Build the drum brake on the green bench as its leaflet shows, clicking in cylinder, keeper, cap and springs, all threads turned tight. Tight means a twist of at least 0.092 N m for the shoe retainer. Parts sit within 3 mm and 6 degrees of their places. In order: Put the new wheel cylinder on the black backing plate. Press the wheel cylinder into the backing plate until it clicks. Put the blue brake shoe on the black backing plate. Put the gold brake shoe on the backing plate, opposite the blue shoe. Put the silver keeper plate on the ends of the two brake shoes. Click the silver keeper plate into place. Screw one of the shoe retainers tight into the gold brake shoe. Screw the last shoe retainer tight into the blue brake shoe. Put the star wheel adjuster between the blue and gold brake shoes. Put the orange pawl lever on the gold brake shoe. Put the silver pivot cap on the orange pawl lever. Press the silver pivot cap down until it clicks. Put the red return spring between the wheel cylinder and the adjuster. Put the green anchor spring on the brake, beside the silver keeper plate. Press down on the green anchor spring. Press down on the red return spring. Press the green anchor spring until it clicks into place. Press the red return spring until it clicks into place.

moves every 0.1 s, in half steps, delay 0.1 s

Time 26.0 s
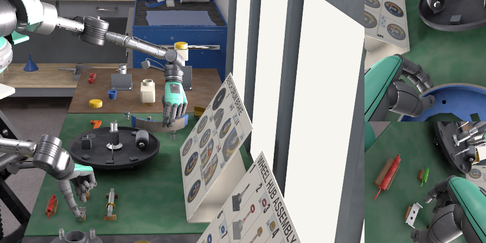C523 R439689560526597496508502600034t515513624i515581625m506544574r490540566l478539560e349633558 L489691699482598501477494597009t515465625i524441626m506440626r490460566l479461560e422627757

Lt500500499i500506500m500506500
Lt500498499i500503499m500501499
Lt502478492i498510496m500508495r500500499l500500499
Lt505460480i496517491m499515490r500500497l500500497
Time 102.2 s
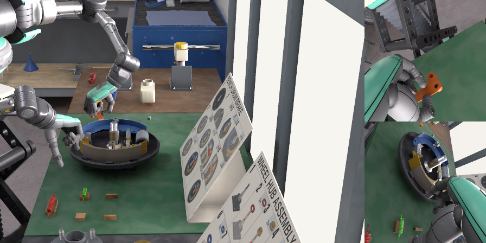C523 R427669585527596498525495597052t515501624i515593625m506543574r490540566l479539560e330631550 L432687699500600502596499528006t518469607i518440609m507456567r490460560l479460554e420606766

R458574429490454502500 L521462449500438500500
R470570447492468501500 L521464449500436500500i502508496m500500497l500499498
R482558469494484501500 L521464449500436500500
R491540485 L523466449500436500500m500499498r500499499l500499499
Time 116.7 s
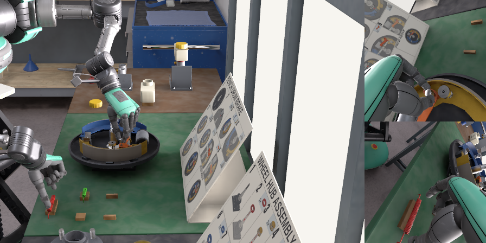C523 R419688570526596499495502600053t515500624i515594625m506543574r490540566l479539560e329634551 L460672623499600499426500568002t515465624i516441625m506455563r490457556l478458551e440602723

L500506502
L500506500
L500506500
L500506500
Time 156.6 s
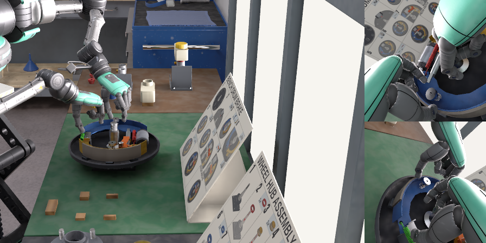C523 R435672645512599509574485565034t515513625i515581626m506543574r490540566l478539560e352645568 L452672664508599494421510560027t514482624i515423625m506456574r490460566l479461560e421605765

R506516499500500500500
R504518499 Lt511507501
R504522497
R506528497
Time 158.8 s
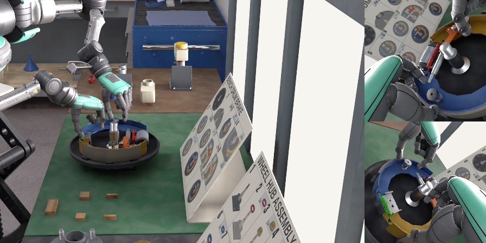C523 R440667626512599509574485565034t515513625i515581626m506543574r490540566l478539560e348639561 L452672664508599494421511560029t515483625i515423625m506456574r490460566l479461560e421605765

R598510553500500500500
R592512566
R584512569e574486569
R576512569
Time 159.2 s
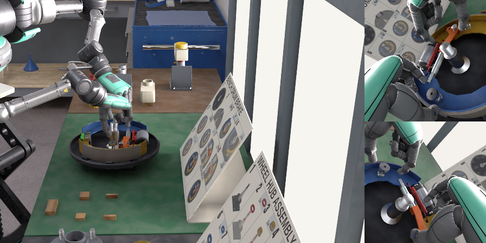C523 R459668634512599509574485565034t515513625i515581626m506543574r490540566l478539560e364639573 L452673664508599494421510560029t515483624i515423625m506456574r490460566l479461560e421605765

R563514561 Lt511507501
R548516550
R533514532
R520514519 Lt511506502
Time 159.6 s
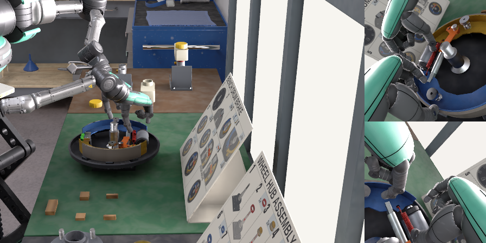C523 R472671646512599509574485565034t515513625i515581626m506543574r490540566l478539560e376635587 L452673665508599494421510560029t516483623i515423625m506456574r490460566l479461560e421605765

R509516506
R504518501
R504518499
R504524497
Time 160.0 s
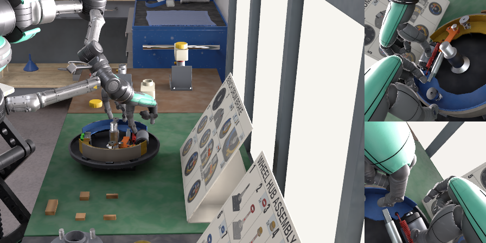C523 R474672649512599509574485565035t515512625i515581626m506543574r490540566l478539560e377635590 L452672665508599494421510560028t515482624i515423625m506456574r490460566l479461560e421605765

R506530497 Lt511507502
R506532497
R506530497
Lt511508501
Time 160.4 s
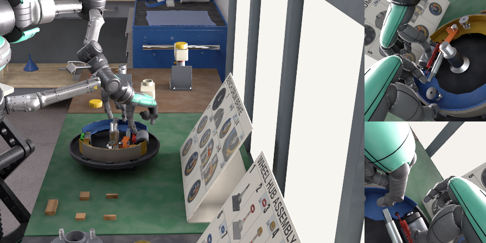C523 R474673649512599509574485565035t515512624i515581626m506543574r490540566l478539560e378635591 L452672665509599494421511560027t515481624i515423625m506456574r490460566l479461560e421605765

hold
hold
R504522497 Lt510508501
R504514497 L500536500
R504500497 L500528500t510509501
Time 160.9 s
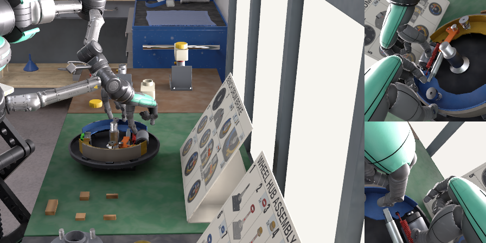C523 R474673649511599508574486565034t515513624i515581626m506543574r490540566l478539560e378635591 L452672665509599494421511560027t515482624i515423625m506456574r490460566l479461560e421605765

R502486498 L500516500
R499472496 L500504500t509508501
R490464492 L498494500e498490502
R472460479 L498484500t503505500e497490505
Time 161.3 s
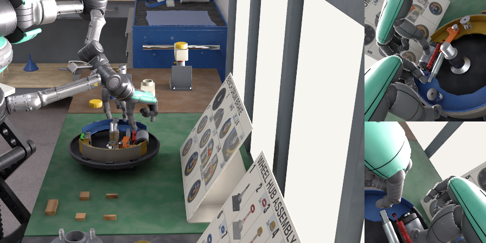C523 R474669648512599509574485565035t515513625i515581626m506543574r490540566l478539560e378635589 L452672664508599494421510560032t522487625i515423625m506456574r490460566l479461560e421605765

R453458466 L498478500t497500500
R438460453 L498486500t493495500
R426468443e445502427 Lt493494499
R421476438e437500424 Lt495495499
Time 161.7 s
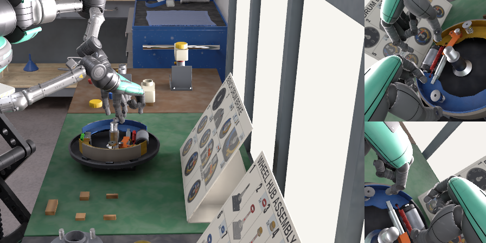C523 R464660640513599509574484565034t515513625i515581626m506543574r490540566l478539560e372635579 L452669665509599493420512559032t519487625i515423625m506456574r490460566l479461560e420604766

R419480438
R417484438
R417486440
R426490445
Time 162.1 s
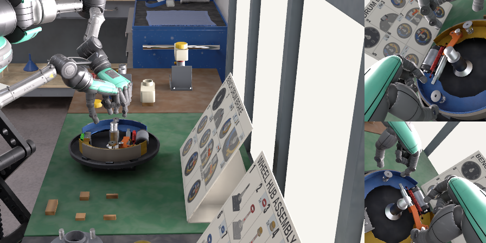C523 R447656627513599509574484565035t515513625i515581626m506543574r490540566l478539560e357635564 L452669665509599493420512559029t515483624i515423625m506456574r490460566l479461560e420604766

R438494453
R457498465
R471500477
R486502490
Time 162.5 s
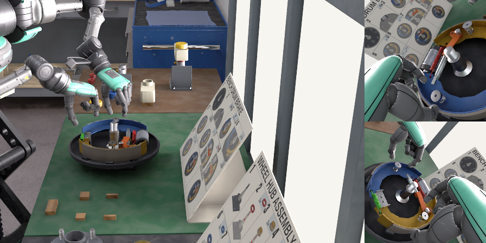C523 R435654619513599509574484565035t515513625i515581626m506543574r490540566l478539560e344634556 L452669665509599493420512559029t515483624i515423625m506456574r490460566l479461560e420604766

R495500497
hold
hold
L500484510
L503466524
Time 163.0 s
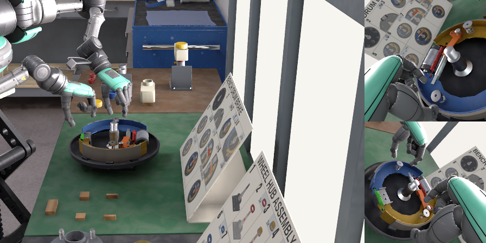C523 R434654618512599509574485565035t515513625i515581626m506543574r490540566l478539560e342634555 L452669665509599493420512559029t515483624i515423625m506456574r490460566l479461560e420604766

L509452545
L512448563
L513446579
L514446587
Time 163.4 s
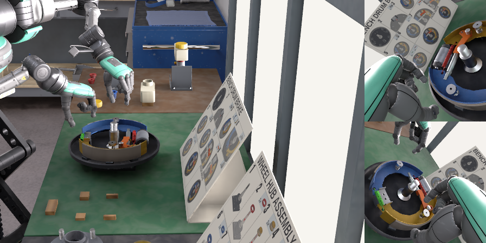C523 R434654618512599509574485565035t515513625i515581626m506543574r490540566l478539560e342634555 L454660673509599493420512559029t515483624i515423625m506456574r490460566l479461560e411602774

L515452581
L513462567
L509474549
L506482533
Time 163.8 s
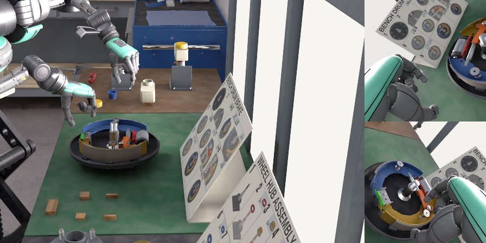C523 R434654618512599509574485565035t515513625i515581626m506543574r490540566l478539560e342634555 L457650690509599492420512559029t515483624i515423625m506456574r490460566l479461560e394603784

L505490517
hold
hold
hold
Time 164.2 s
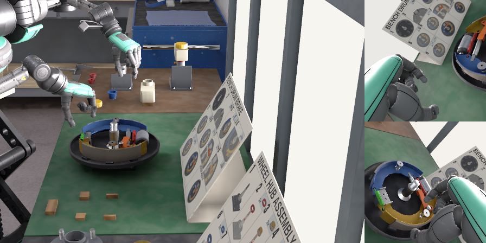C523 R434654618512599509574485565035t515513625i515581626m506543574r490540566l478539560e342634555 L458647695509599493420512559029t515483624i515423625m506456574r490460566l479461560e390604786

hold
hold
L498502498
hold
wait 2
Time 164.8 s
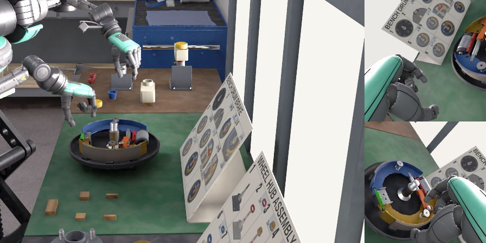C523 R434654618512599509574485565035t515513625i515581626m506543574r490540566l478539560e342634555 L458648694509599493420512559029t515483624i515423625m506456574r490460566l479461560e390603785

hold
hold
hold
hold
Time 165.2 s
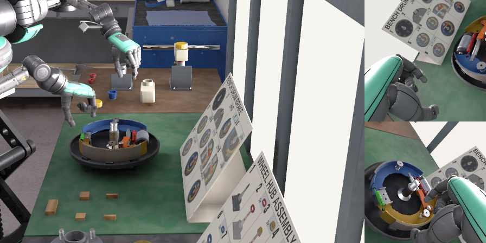C523 R434654618512599509574485565035t515513625i515581626m506543574r490540566l478539560e342634555 L458648694509599493420512559029t515483624i515423625m506456574r490460566l479461560e390603785

hold
hold
hold
hold
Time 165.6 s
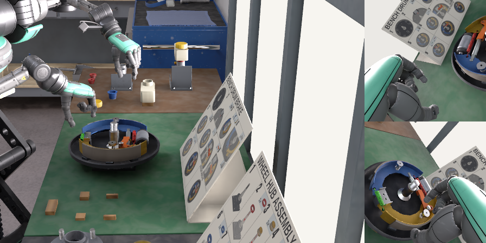C523 R434654618512599509574485565035t515513625i515581626m506543574r490540566l478539560e342634555 L458648694509599493420512559029t515483624i515423625m506456574r490460566l479461560e390603785

done
